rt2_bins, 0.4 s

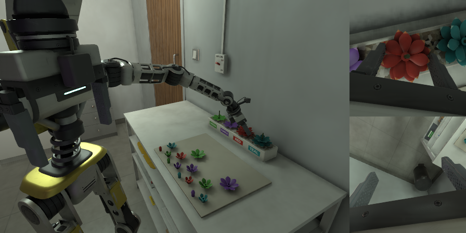R 349 -203 450, 0 0 -100, 0 100 0, 110. L 572 583 91, 49 21 -85, 39 -92 0, 73. Base. Camera 583 -373 583, -37 83 -41, 92 38 -5

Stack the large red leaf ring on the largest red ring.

0 128 128 128 128 128 128 0 128 128 128 128 128 128 63 128 128 128
